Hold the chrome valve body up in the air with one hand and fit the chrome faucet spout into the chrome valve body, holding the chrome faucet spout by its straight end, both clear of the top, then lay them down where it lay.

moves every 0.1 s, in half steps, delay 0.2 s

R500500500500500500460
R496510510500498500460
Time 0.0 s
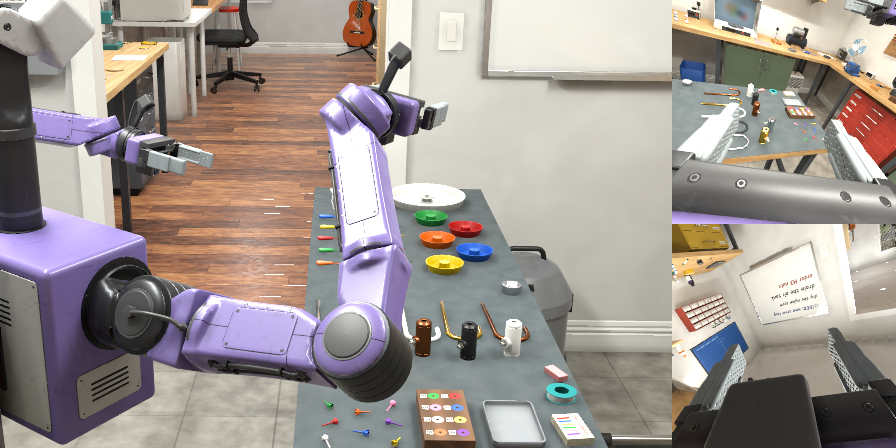C519 R527570598543508590411484544094e504616481 L435617677591515460462488408094e318590651

R491528528500498500460
R484554552497494500476
R477576573497492500500
R471590587496488499500
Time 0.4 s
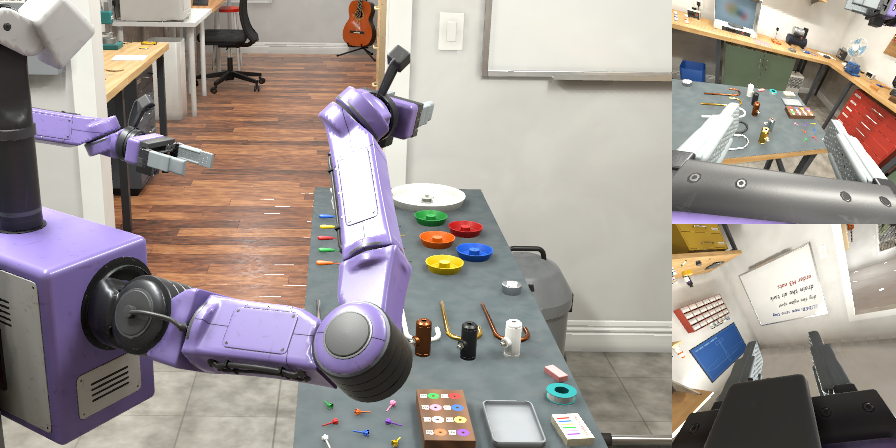C519 R526573601542508590411484543040e505615482 L435617677591515460462488408094e318590651

R469598594496488499500
R468602596494486500500
R467602594494484500500
R467602594494482500500
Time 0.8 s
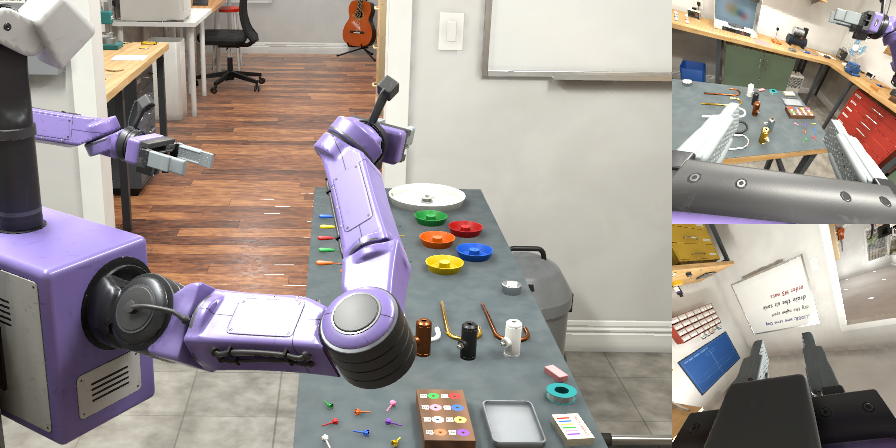C519 R521588616536510593408486537040e507612486 L435617677591515460462488408094e318590651

R468602593494482500500
R468604593493482501500
R467604594493480501500
R465604593491478503500
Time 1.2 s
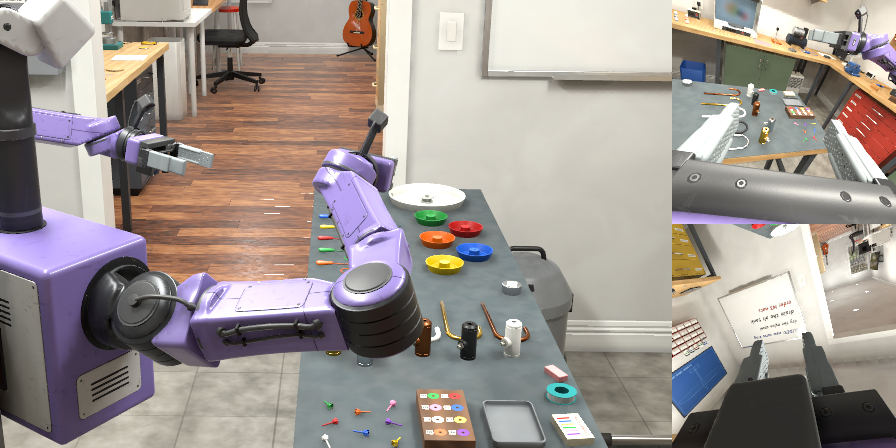C519 R516605631527514595405487528040e510607496 L435617677591515460462488408094e318590651

R465604593490478501500
R467604592489476503500
R465606590487476501500
R465606590486476503500e508520599
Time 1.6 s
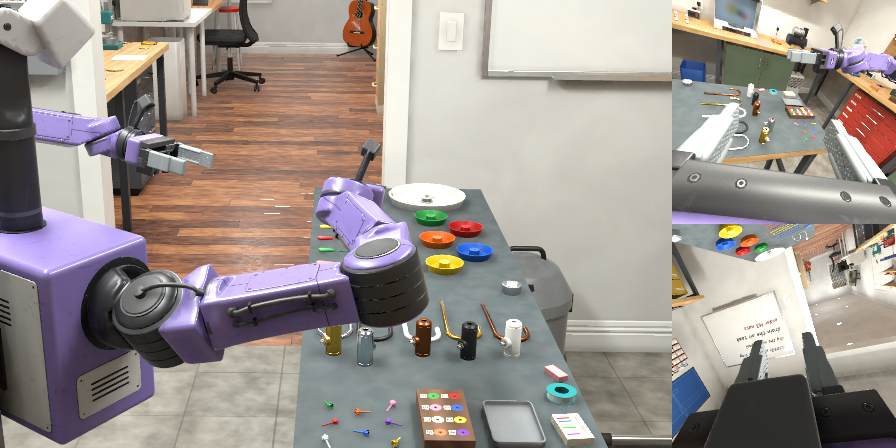C519 R510622647514519597402487517040e512605510 L435617677591515460462488408094e318590651

R464606589486474503500e503526600
R465608587484474504500e495520606
R465608587482474504500e483504612
R465612585479474504500
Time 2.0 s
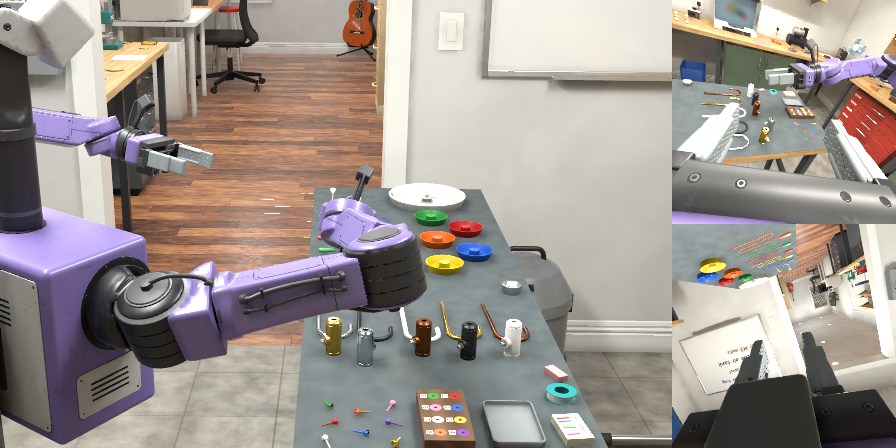C519 R504640662500528596401486504040e513609527 L435617677591515460462488408094e318590651

R465610585476476504500
R467612580472478503500e421450651
R468612579466482500500e397458660
R472608572460486497500e377474660
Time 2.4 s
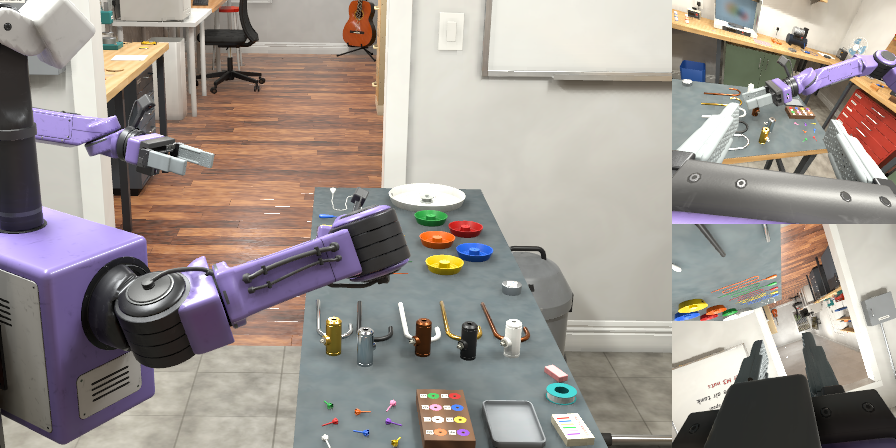C519 R498659675485540590402483491040e506604549 L435617677591515460462488408094e318590651

R475602563458492491500
R481590552455498485500
R484578541456504478500
R488560531462508476500
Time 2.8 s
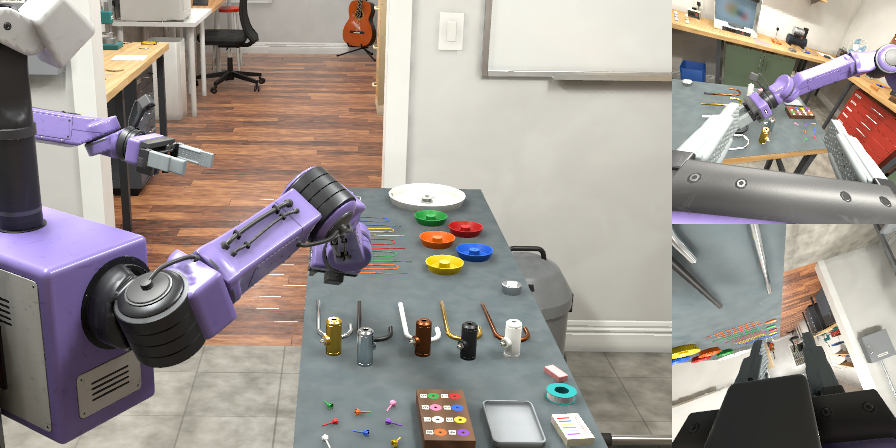C519 R493678686480560577402483489040e486602573 L435617677591515460462488408094e318590651

R491542523469512474500
R496528513478512477500
R497518508483510480500
R500510506490506487500
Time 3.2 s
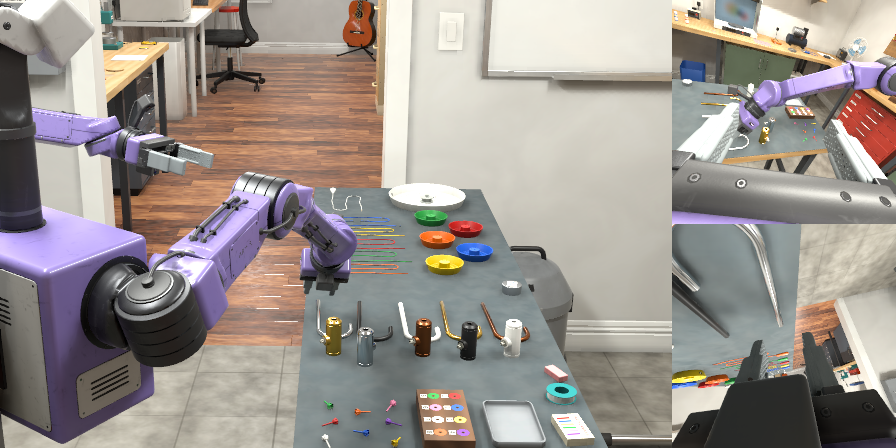C519 R492687690492576564400494495040e468608585 L435617677591515460462488408094e318590651

R500504503494504491500
hold
hold
hold
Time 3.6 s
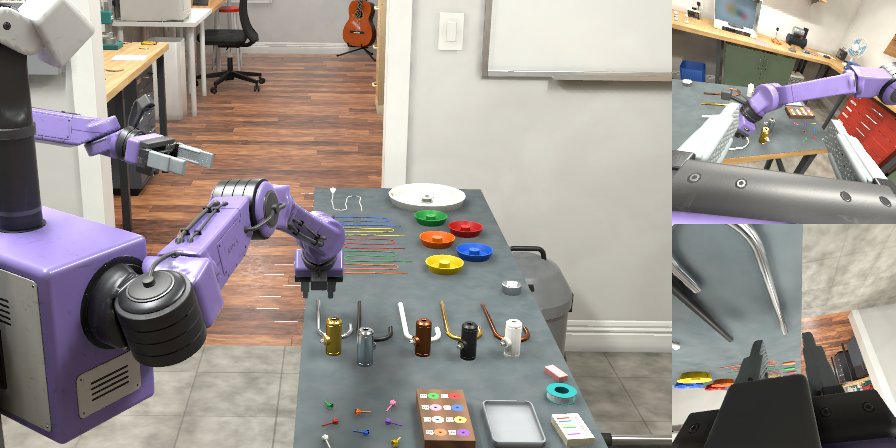C519 R492689690499580561400500498040e463609587 L435617677591515460462488408094e318590651

R500502503
R501520513
R501542524
R500554525500498500500
R500556523
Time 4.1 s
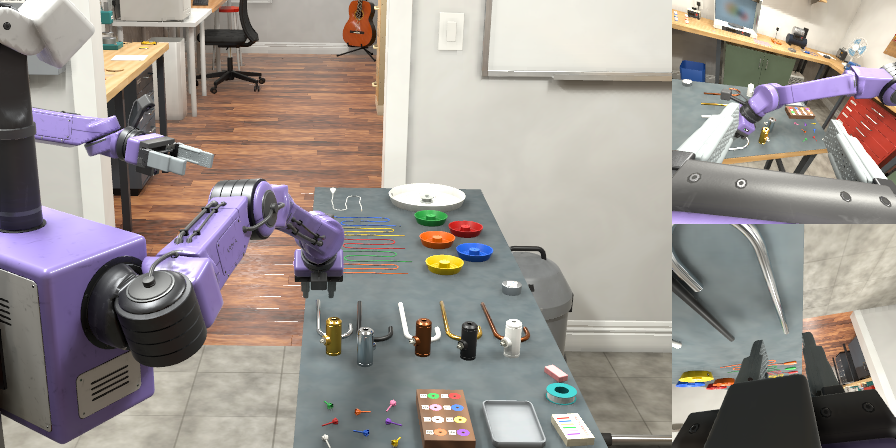C519 R492690691499579561400500499040e463614588 L435617677591515460462488408094e318590651

R501542513
R500528506
hold
R500506500
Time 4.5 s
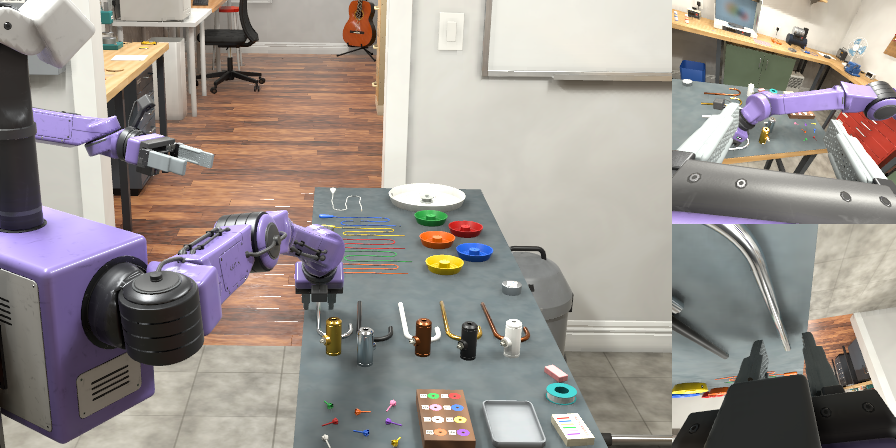C519 R492699695499580560400500498040e464627588 L435617677591515460462488408094e318590651

hold
hold
hold
R500502500500500500460 L500500500500500500460
L500500500500500500460
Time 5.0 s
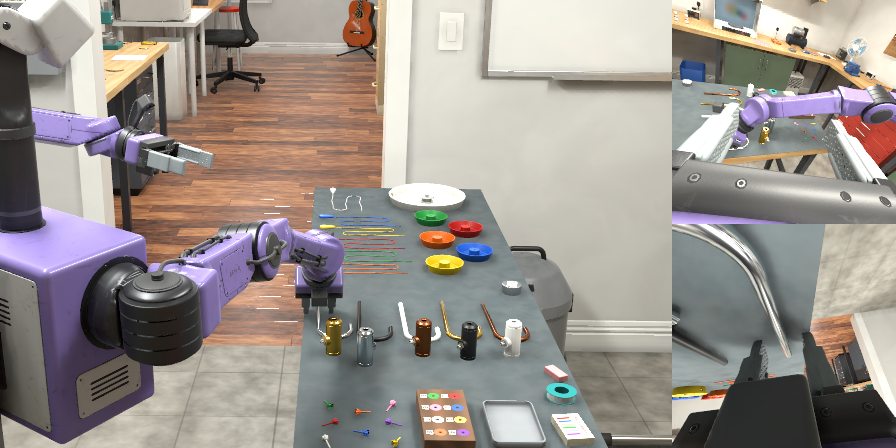C519 R492699695499579561400500498040e464627588 L435617677591515460462488408094e318590651

L500500500500500500460
L501500501500500500489
hold
hold
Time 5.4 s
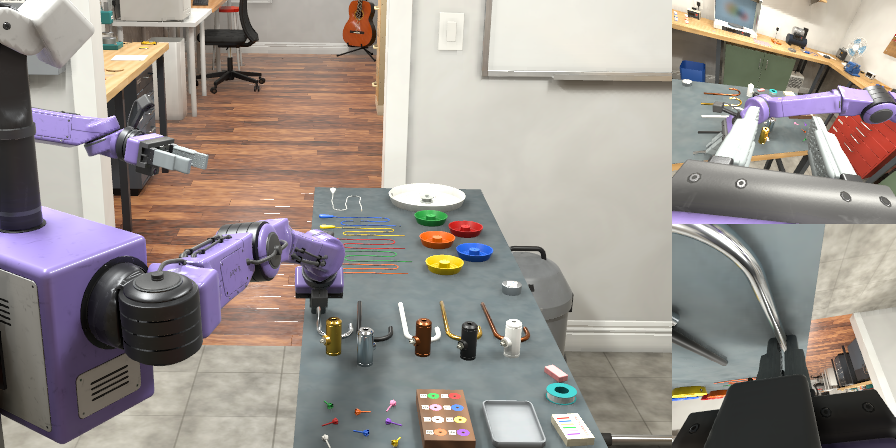C519 R492700695499579561400500498008e464627588 L435617677591515460462488408051e318590651

R500488500
R500466500500502503500 L501500499
R501444499499508507500
R500434494494518517500
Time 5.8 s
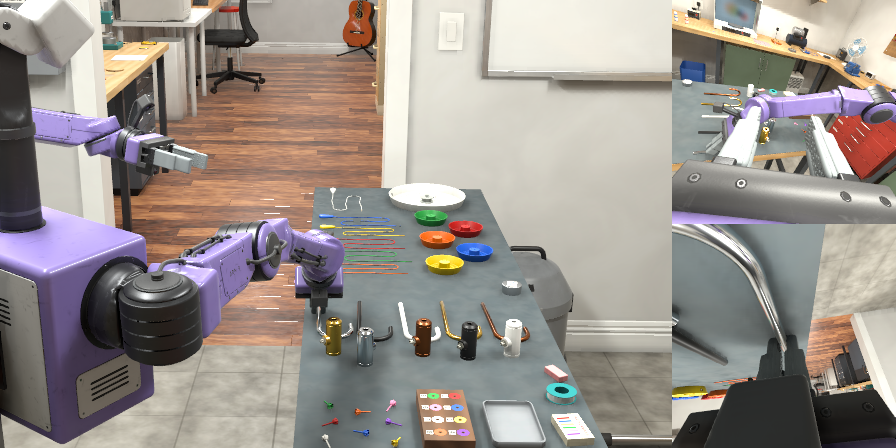C519 R492699695499579561400500498008e464625588 L435617677591515460462488408051e318590651

R500434492490526527500
R502438490487532532500
R504440490487532535500
R506442486488534534500
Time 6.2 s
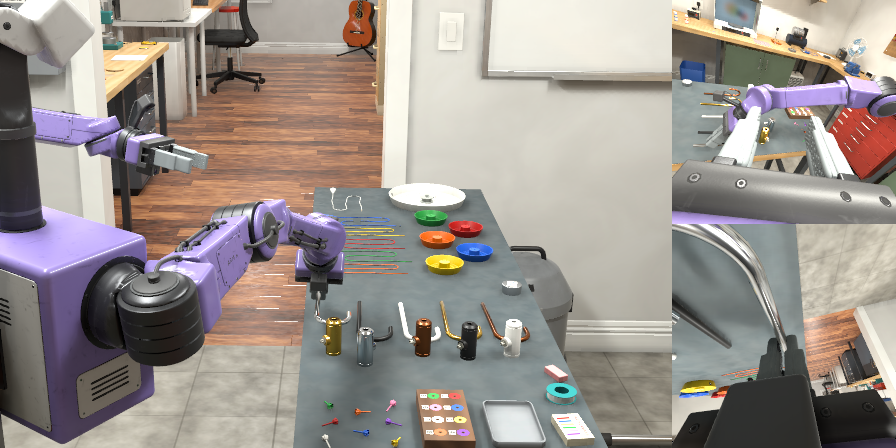C519 R492689694497581558401490508008e463618588 L435617677591515460462488408051e318590651

R506442483488534534500
R506444480488534534500
R507444479488532534500
R510446479488532534500
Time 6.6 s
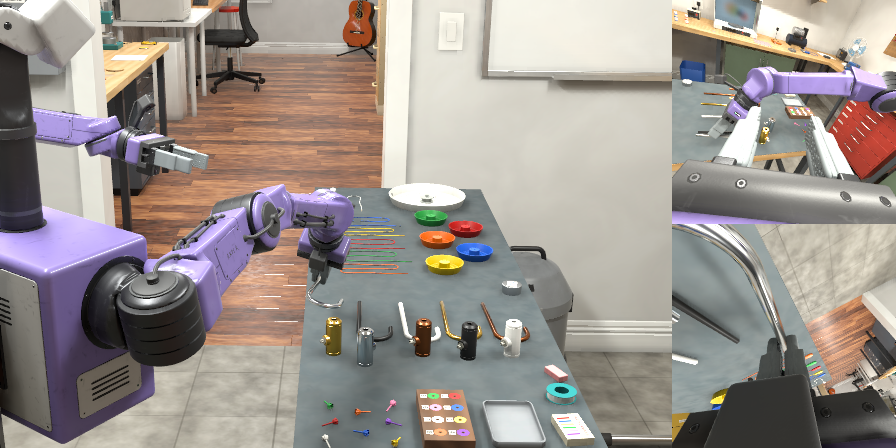C519 R493679692492584554408473528008e464614587 L435617677591515460462488408051e318590651

R512448477488532534500 L511506494499498501500
R512450475487534535500 L528514483499492504500
R512450472487534535500 L553526468497486508500
R514450469487534535500 L578538454497478511500
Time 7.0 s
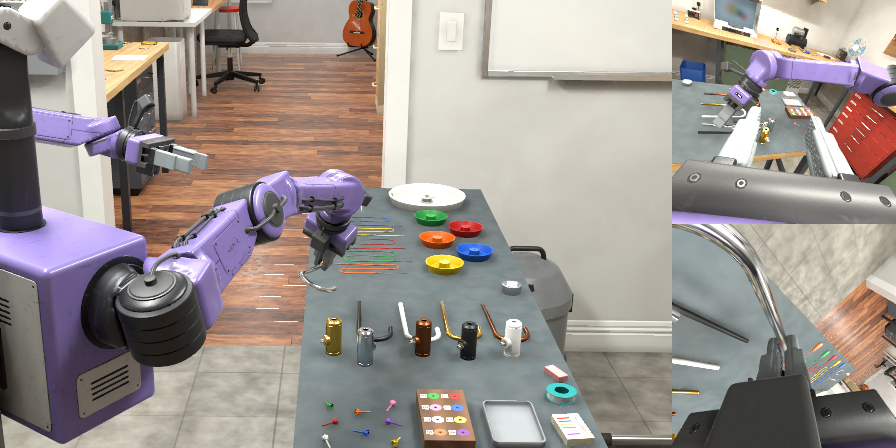C519 R494671689485585550422459547008e466611586 L436617677591515461462488408051e319589651

R517454466488532534500 L594548444496474516500
R517454466488532534500e520468483 L602554439496472516500
R517458463488532534500 L604556440496470516500
R519456462488534534500 L604558440497468514500
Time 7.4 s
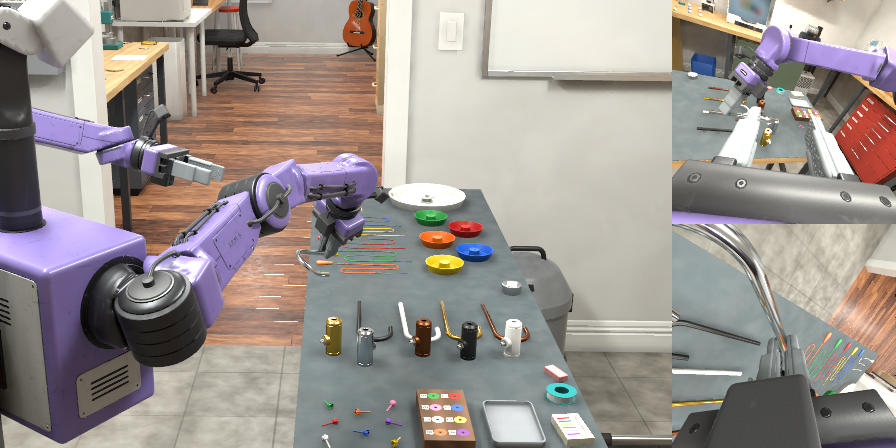C519 R497663684478585548442449563008e468606584 L448623669594520471474484405051e325586652

R520460461487534535500 L604558440498468516500
R520460458487532535500 L601562437498468516500
R522464456487532535500 L600562436500470517500e573616554
R524464456488532534500 L598564440500468517500e584630549
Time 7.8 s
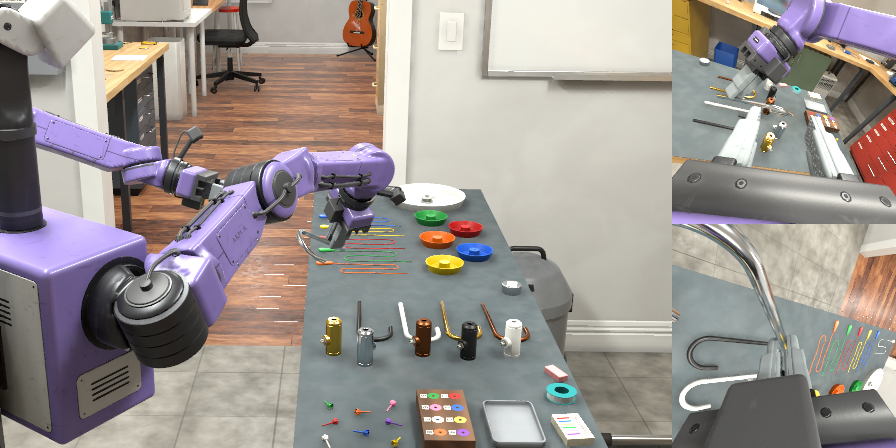C519 R500656678471583547466445576008e471600581 L465633660595528487492480402051e336591657

R523468455486534534500 L595562446500466514500e602610529
R526468455488534534500 L595560449500464514500e622580507
R526470452488534534500 L597562447501464513500
R526474452488532534500 L597566444503466514500
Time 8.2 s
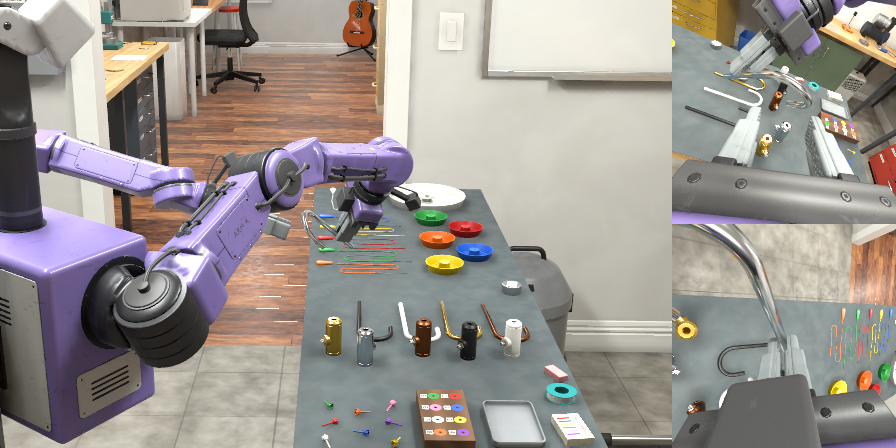C519 R504650671464580548492446584008e473594578 L482644650593537503511481403051e352608663

R529476452488532534500 L594572444504466516500
R526478452487532535500 L591578447505464517500
R527480454487532535500 L584584451507462518500
R526482452487532535500 L578592454508462523500
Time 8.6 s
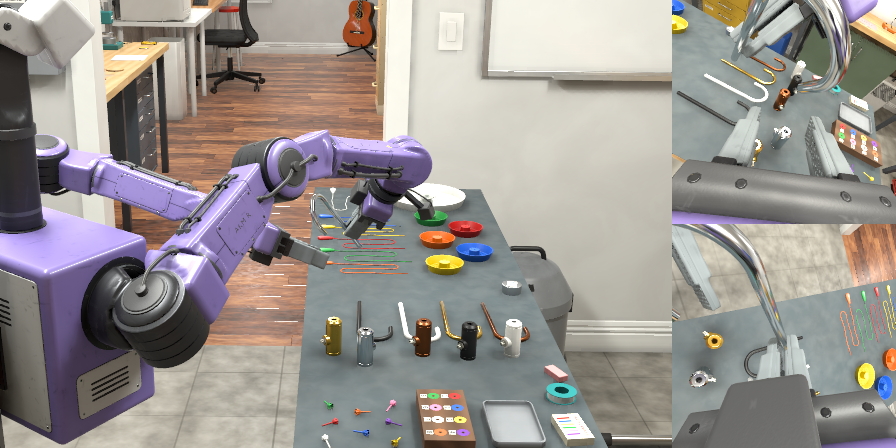C519 R508645663458576550518453586008e475590574 L497655641587545521531484406051e375613657

R527486454488534534500 L563594464510464521500
R526490455488534534500 L546590475510466521500
R526492458488534534500 L523580489508472517500
R524494459488532534500 L506564500506478514500
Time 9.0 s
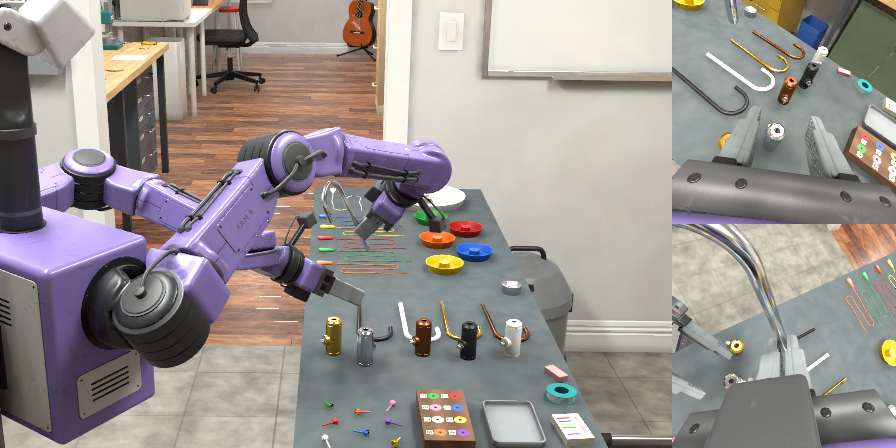C519 R513643655454571554543465583008e477586571 L510670635575553539551493414051e396618642

R523498461488532534500 L494546506504486510500
R522502462488532534500 L494524506
R520506466487532532500
R519508470488530531500 L499502501
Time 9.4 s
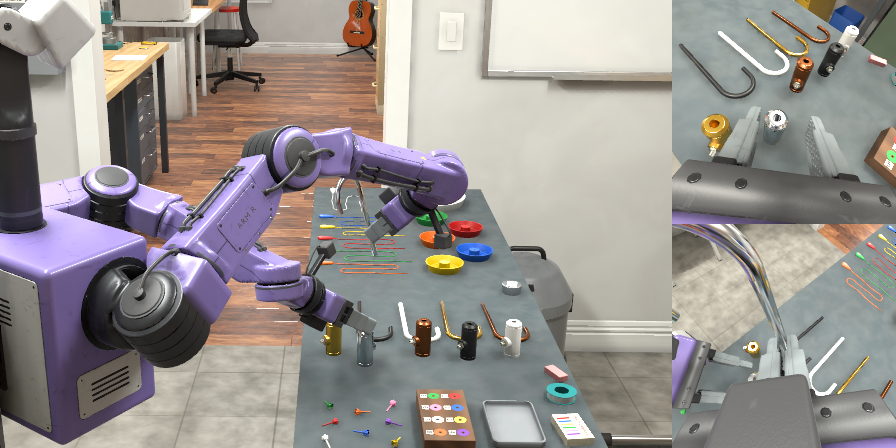C519 R517642649451565558563481575008e479584568 L511680634565557550561500421051e402621635

R517510475490524524500
R514514478494516517500
R512514480496510510500
hold
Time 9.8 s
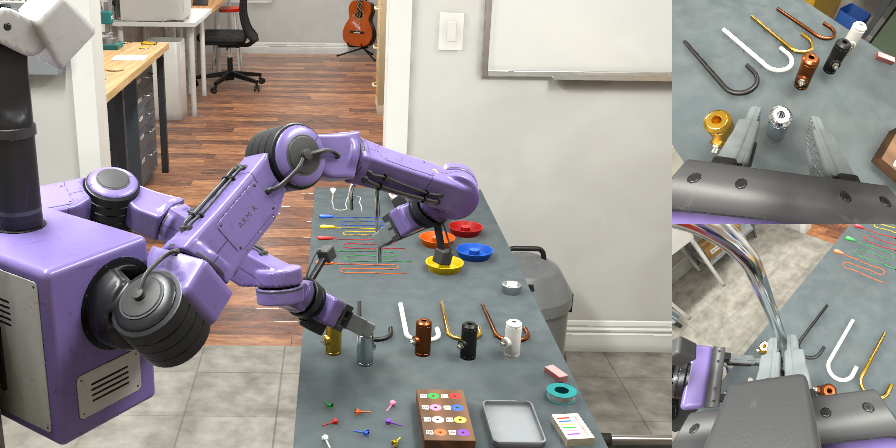C519 R520643644451561562577497564008e480584566 L511681634564558550561500421051e402621635

hold
hold
hold
L508522509
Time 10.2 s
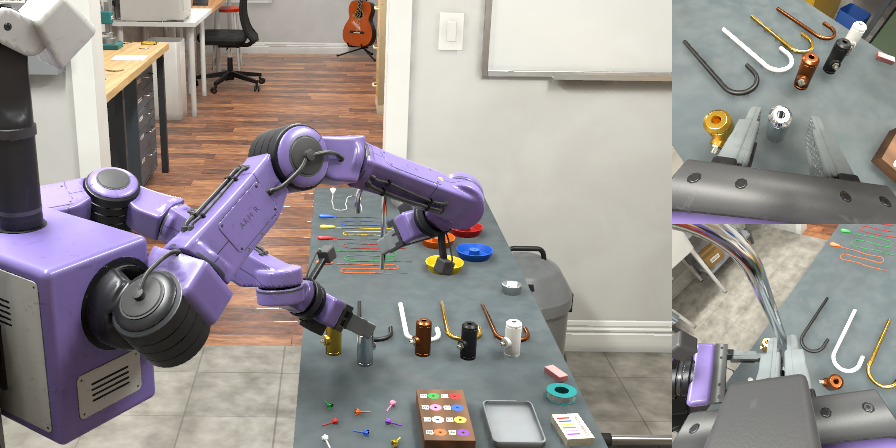C519 R522645642451560563579500562008e481584566 L511681634564558550561500421051e402621635

L518544519
L522560523
L522556523
L517542514
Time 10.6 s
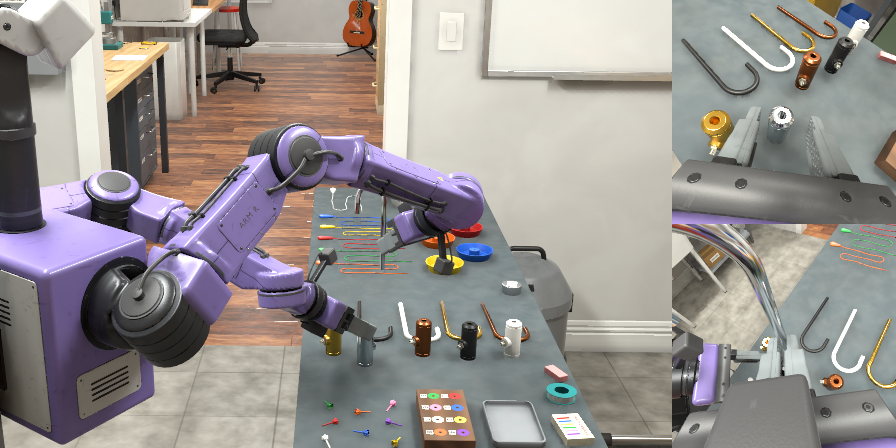C519 R521645642451560563579500562008e481584566 L513685636564558550561500421051e403626634

L510526510
L506512503
hold
hold
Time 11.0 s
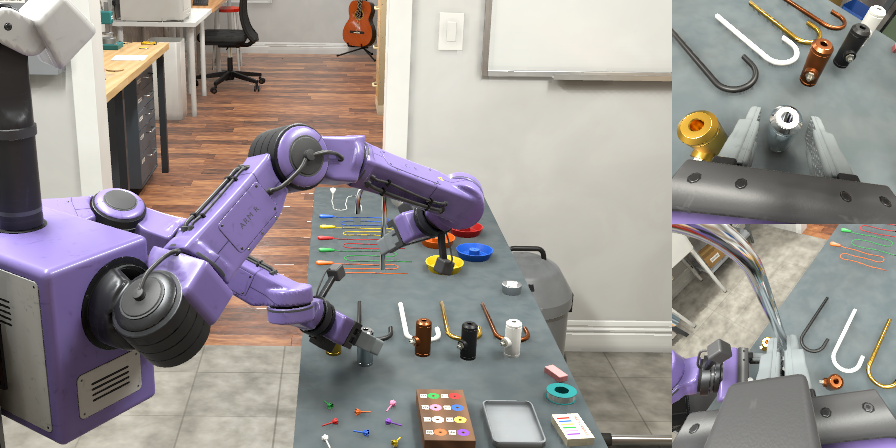C519 R522645642451560563579500562008e481584566 L516691639564558550561500421051e404630631

hold
L500500500500500500460
L500500500500500500460
L500500500500500500464
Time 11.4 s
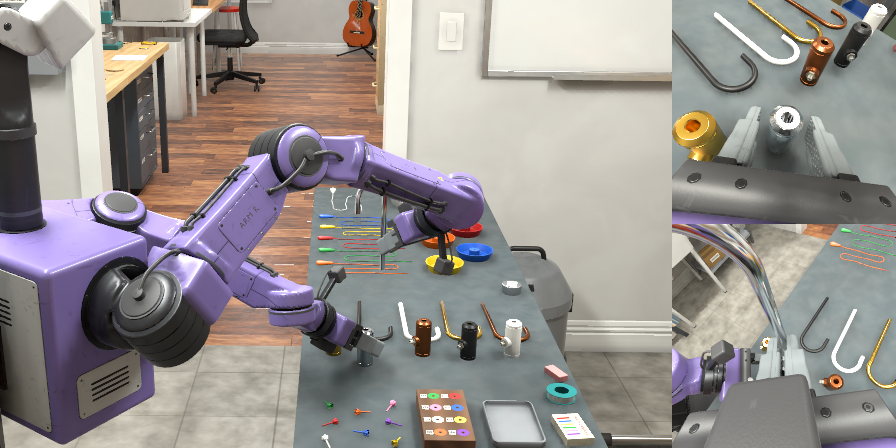C519 R522645642451560563579500562008e481584566 L516692639564558550561500421050e404630631

hold
L500496500
L500478500
L501456501500504500500
L504438501500516500500
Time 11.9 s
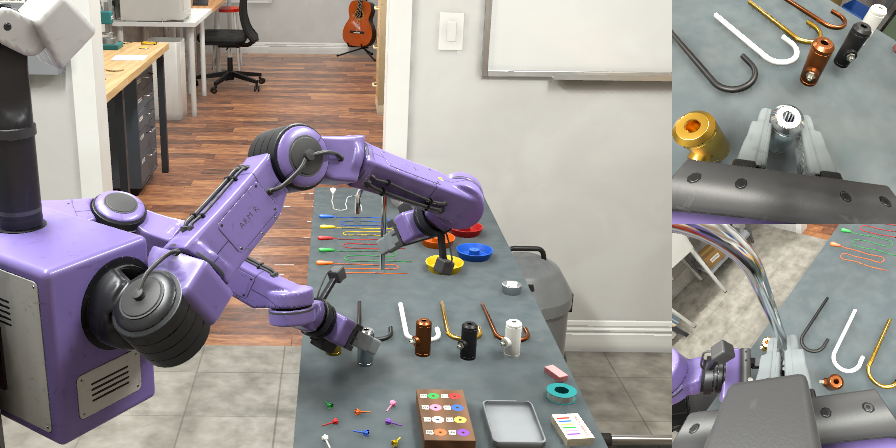C519 R522645642451560563579500562008e481584566 L516692639564558550561500421030e404630631

L506432500500532500500
L508434500500542500500
L511438503500548500500
L516444504500548500500
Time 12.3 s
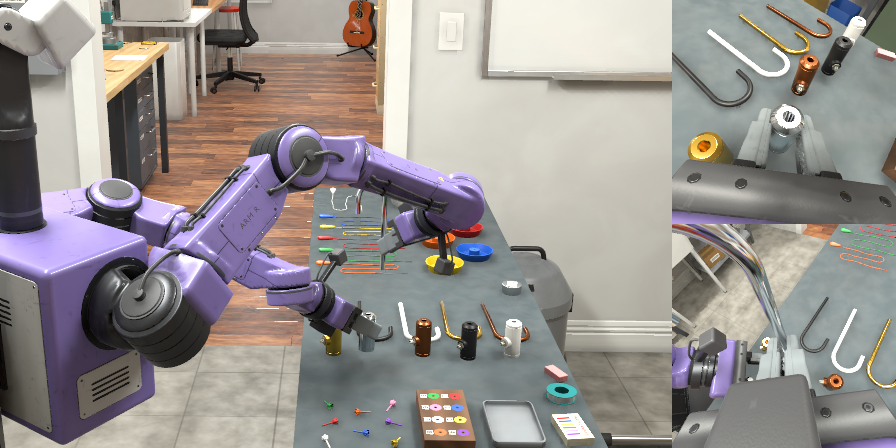C519 R522645642451560563579500562008e481584566 L517682639570558541550501413030e401625637

L517448506500548500500
L518452507499548499500
L518456510499548499500
L517460514500544497500
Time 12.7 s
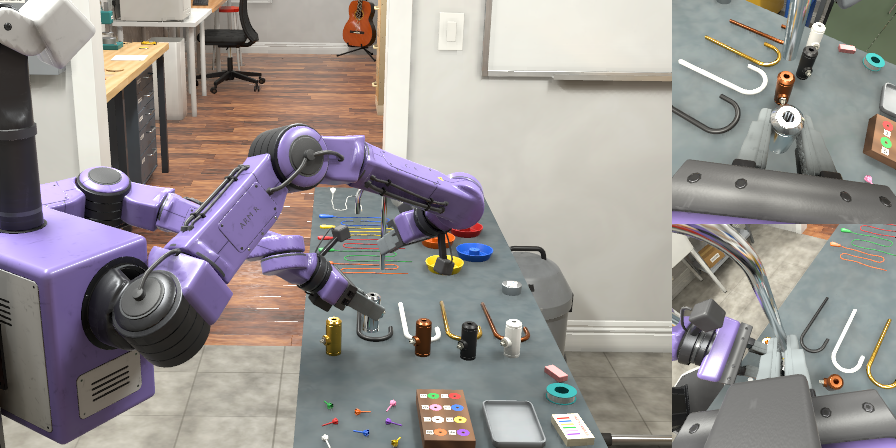C519 R522645642451560563579500562008e481584566 L519673640578559521525501403030e396622642

L515466513500538497500
L513476510501530499500
L510484507501522499500
L507490504501514499500
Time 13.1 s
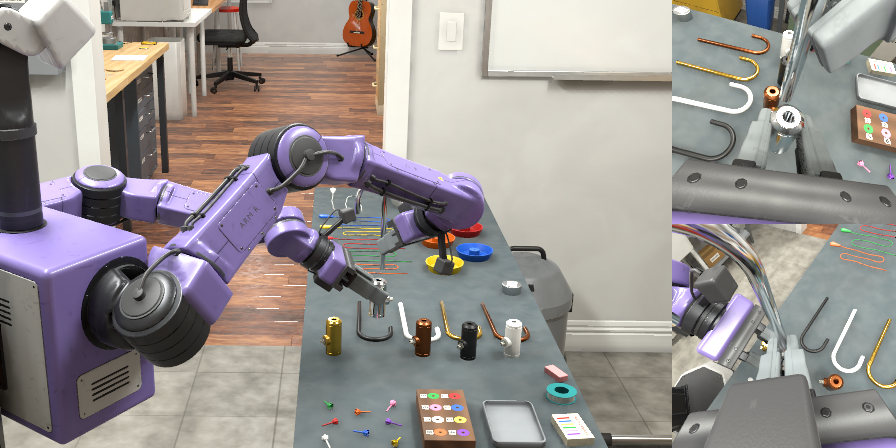C519 R522645642451560563579500562008e481584566 L522668642581558502503500400030e394623644

hold
hold
hold
hold
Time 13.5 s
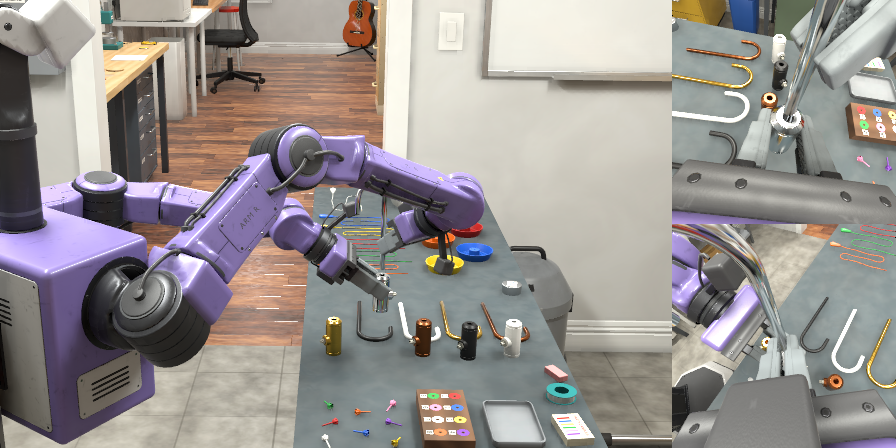C519 R522645642451560563579500562008e481584566 L523667642582558498496501400030e395624643

R501506499500500503500
R501514499e511506494
R501518499
R500516497
R500516497
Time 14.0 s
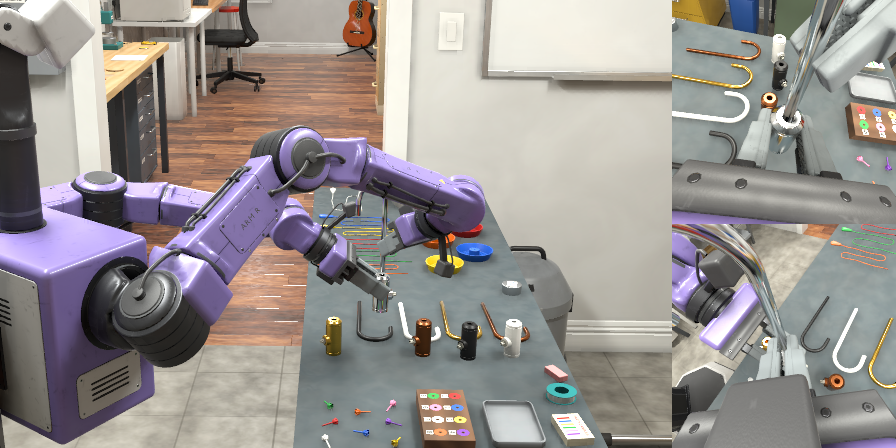C519 R522647642450560563579501562008e482585566 L523667642582558498497501400030e395624643

R499514499
hold
R500506500
hold
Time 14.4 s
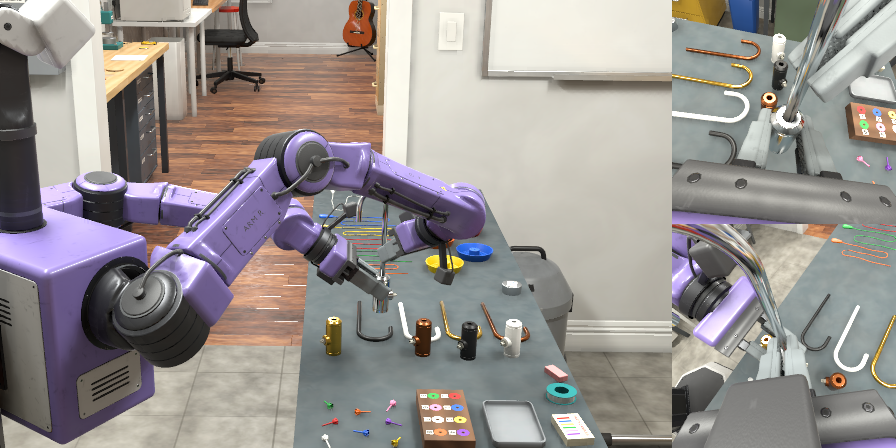C519 R522649642450559563579501562008e483586566 L523667642581558498497501400030e395624643

hold
hold
R497510500
R499518501
R497528500
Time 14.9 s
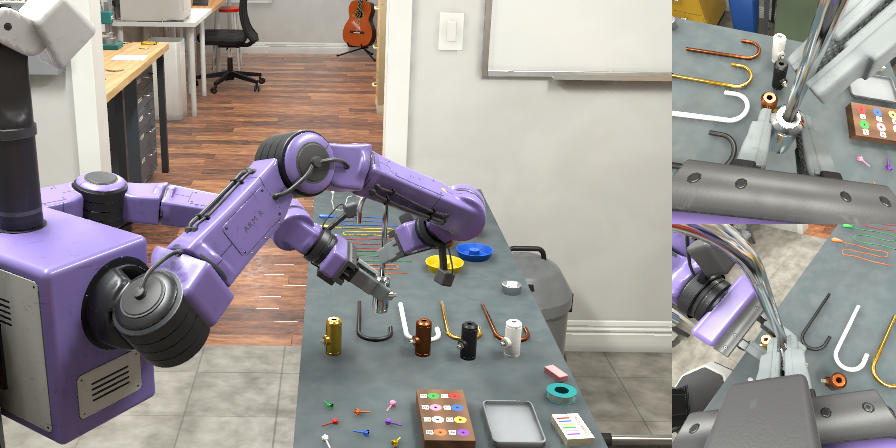C519 R522649641450559563579501562008e483586566 L523667642581558498497501400030e395624643

R500532500 L499494499
R499530499
R499530499
R499528499
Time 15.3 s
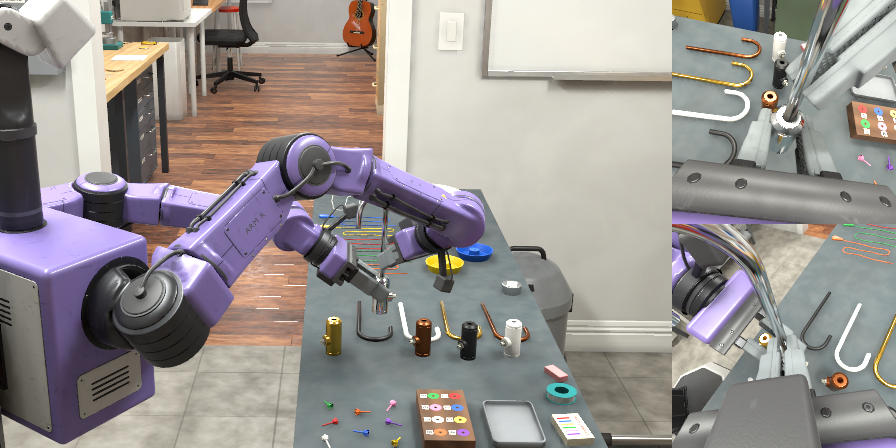C519 R522653642449558563579501562008e484587566 L523668643581559498497501400030e395625643

R499526499
R499524499
hold
hold
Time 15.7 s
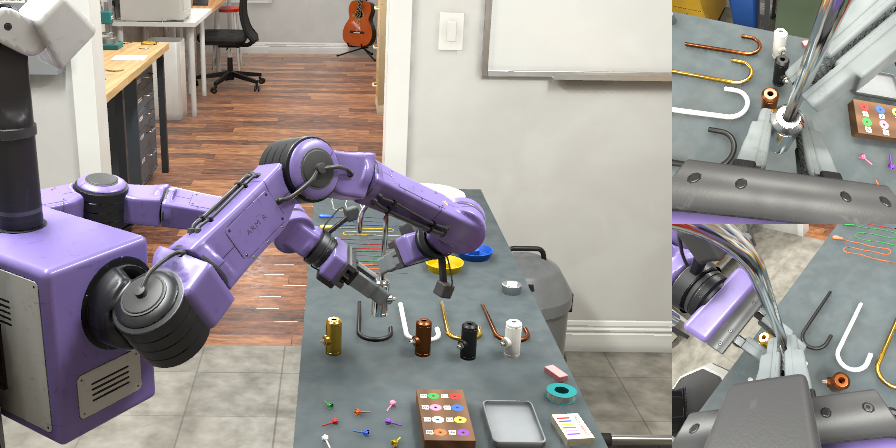C519 R522655642449558564579501562008e485588566 L523669642581559498497501400030e395625643

R499502499
R500488500
R500480500
R497480500
R497484500
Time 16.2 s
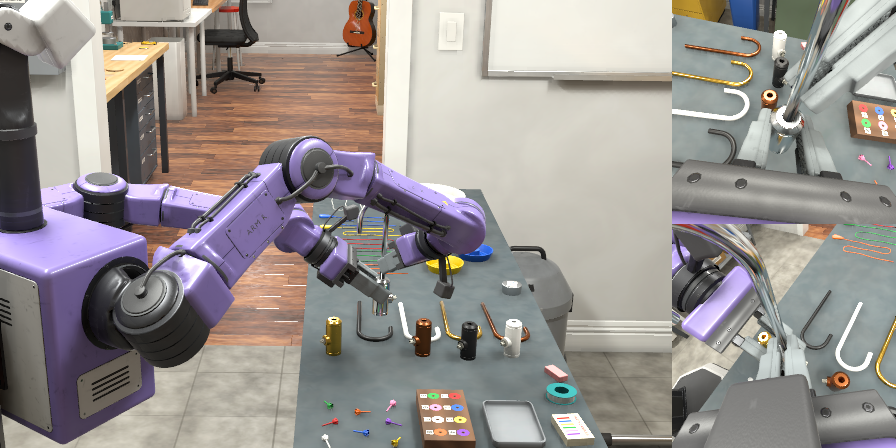C519 R522653641449558563579501562008e484587566 L523667642581558498497501400030e395624643

hold
hold
hold
R499500499500500500500
